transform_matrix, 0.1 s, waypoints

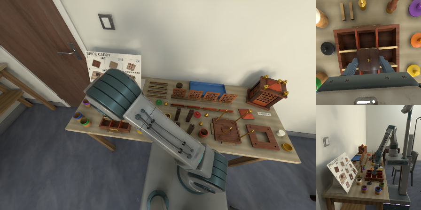R 328 494 61, 21 0 -98, 2 -100 0, 65. Base. Head 9 56. Camera -6 162 738, 55 9 -83, 16 -99 0
matrix: 0.978 0.025 0.208 0.328 0.025 -1.000 0.001 0.494 0.208 0.004 -0.978 0.061; gripper: 0.065
base: 0.000 0.000 0.000
head: 0.163 0.978

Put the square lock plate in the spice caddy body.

matrix: 0.979 0.016 0.205 0.328 0.017 -1.000 0.001 0.494 0.205 0.003 -0.979 0.054; gripper: 0.055
head: 0.159 0.978
